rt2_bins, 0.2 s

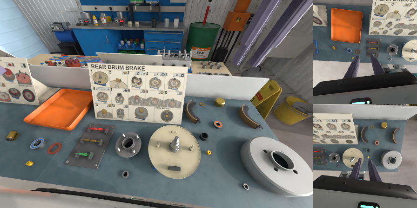R 415 -176 428, 7 0 -100, -12 -99 0, 26. L 337 454 405, 8 1 -100, 20 -98 1, 42. Base. Head 6 47. Camera 149 9 535, 68 7 -73, 11 -99 0

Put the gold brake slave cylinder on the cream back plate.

0 149 100 112 128 123 122 202 125 162 111 130 126 139 172 128 128 128 128 128
